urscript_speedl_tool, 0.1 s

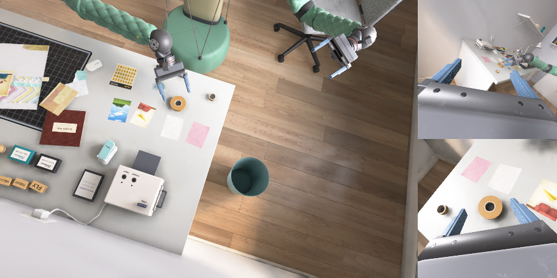R -48 932 456, 29 68 -68, -92 0 -40, 97. L 514 776 536, -82 7 -56, -56 -19 80, 110. Camera 1730, 9 96 27, 100 -9 0

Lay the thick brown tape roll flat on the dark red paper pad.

speedl(in_tool([-0.024, -0.005, 0.055, 0.00, 0.00, 0.00]), a=5) # right
rq_move(30) # right
speedl(in_tool([0.000, 0.000, 0.000, 0.00, 0.00, 0.00]), a=5) # left
rq_move(0) # left
